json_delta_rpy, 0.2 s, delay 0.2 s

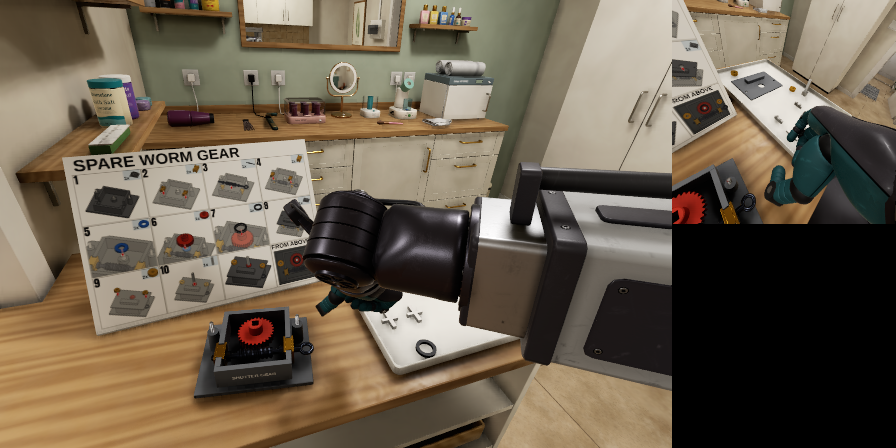R 341 471 949, 20 33 -92, 70 -71 -10, 21, tips 16 20 105, 17 75 105, 7 36 87, -8 31 78, -18 32 70. Base. Camera -37 476 1297, 87 3 -50, 6 -100 4

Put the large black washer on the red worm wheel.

{"arm": {"position": {"x": 2.3, "y": -31.9, "z": -2.9}, "rotation": {"roll": -3.1, "pitch": 3.5, "yaw": -6.7}}}
